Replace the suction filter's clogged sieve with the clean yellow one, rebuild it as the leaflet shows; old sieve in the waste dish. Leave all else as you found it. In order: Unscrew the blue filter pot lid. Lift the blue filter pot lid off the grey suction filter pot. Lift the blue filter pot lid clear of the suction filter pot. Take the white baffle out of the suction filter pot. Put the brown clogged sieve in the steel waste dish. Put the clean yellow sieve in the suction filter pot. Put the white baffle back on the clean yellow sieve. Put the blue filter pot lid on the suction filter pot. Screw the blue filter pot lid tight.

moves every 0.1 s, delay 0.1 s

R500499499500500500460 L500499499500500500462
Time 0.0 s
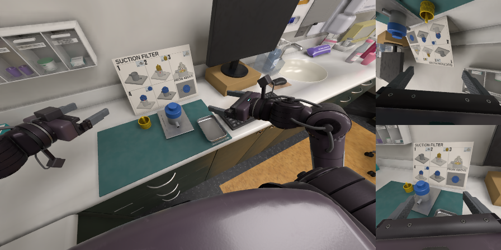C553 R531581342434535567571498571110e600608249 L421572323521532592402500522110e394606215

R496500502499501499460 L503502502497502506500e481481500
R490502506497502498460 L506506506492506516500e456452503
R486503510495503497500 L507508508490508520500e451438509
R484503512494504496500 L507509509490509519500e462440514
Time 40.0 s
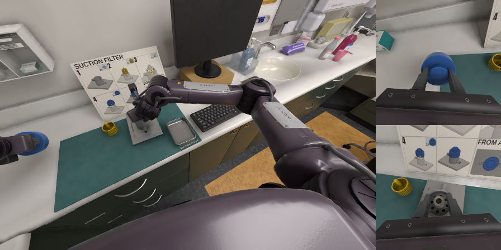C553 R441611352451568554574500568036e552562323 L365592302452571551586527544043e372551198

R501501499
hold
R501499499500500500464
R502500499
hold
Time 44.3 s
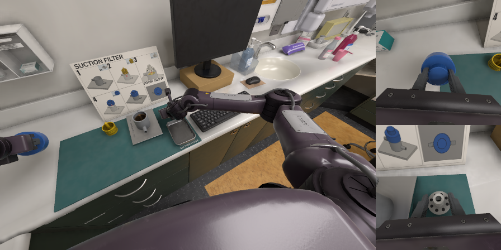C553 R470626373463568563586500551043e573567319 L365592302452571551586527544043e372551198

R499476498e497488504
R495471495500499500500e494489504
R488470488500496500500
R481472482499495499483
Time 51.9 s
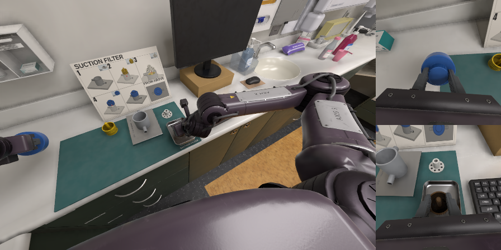C553 R490617342465572560586500551033e588552315 L364592302452571551586527544043e372551198

R498475499
R494472498500499500500e490483504
R487474499500498500500
R479479499501497501508
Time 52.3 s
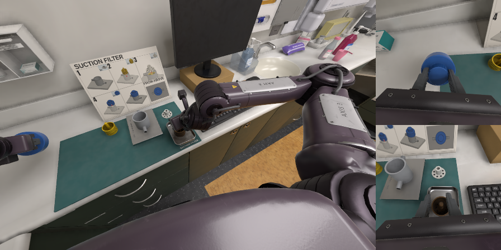C553 R485605342463571560585500553033e584546317 L364592302452571551586527544043e372551199

R467488499501496501500
R456495500501495501500
R450499499501494501500
R449500499501493501500
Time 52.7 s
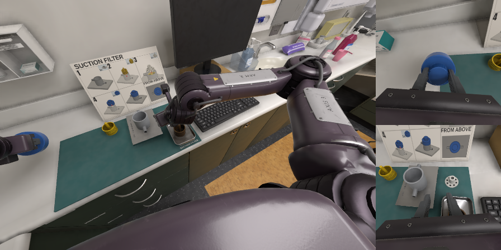C553 R465603342457570557580500560041e569545322 L365592302452571551586527544043e372551198

R449500498501493501500e460500505
R449501498501493502500
R448501499502493502500
R448501499502493501500
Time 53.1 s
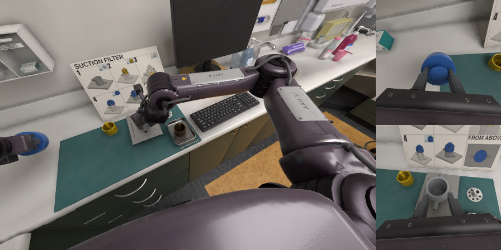C553 R445604342451569554574500567041e551546324 L365592302452571551586527544043e372551198

R448500499501493501500
R449500499501493502500
R449500499502493502500
R449501499502494502500
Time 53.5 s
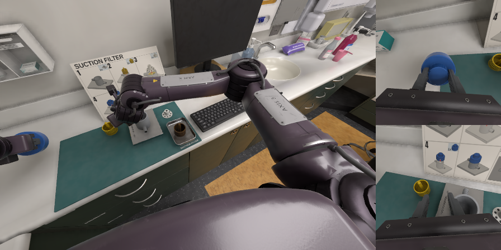C553 R422604342445567550567500574041e534547321 L365592302452571551586527544043e372551198

R454505499501495502500
R462509499501495501500
R474510500501497501500
R485509500
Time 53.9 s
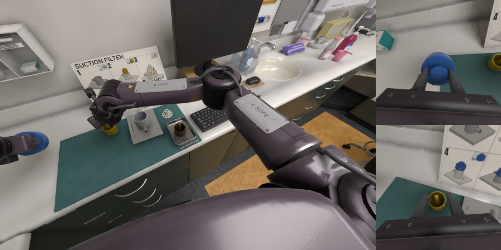C553 R404608342442566547562499578041e521550316 L365592302452571551586527544043e373551199

R495506501
R500502500
hold
hold
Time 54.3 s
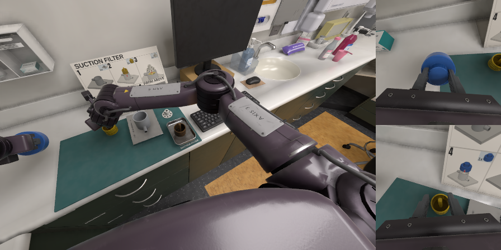C553 R402610343441566547562500578041e519551315 L365592302452571551586527544043e372551199

hold
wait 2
R502499500
hold
hold
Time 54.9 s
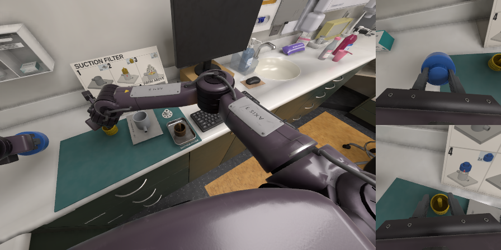C553 R403610343441566547562500578041e519551315 L365592302452571551586527544043e373551199

hold
R499504501
R497509503
R497512504
R498514503
